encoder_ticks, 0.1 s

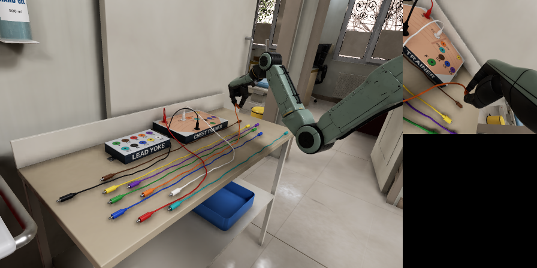R joints 1 27 108 1 -91 -27, 718 -6 119, 17 -27 -95, 93 36 7, 0, tips 17 42 149, 22 66 151, 8 55 75, -13 52 68. Torso joints 548. Base. Camera -114 749 424, 76 -52 -40, -53 -85 9
2057,2361,3272,2056,1015,1740,0,17,42,149,22,66,151,8,55,75,-13,52,68,548,0,0,2048

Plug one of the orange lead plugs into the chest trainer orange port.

2053,2444,3167,2166,977,1851,0,20,60,143,25,48,144,8,55,75,-13,52,68,548,0,0,2048
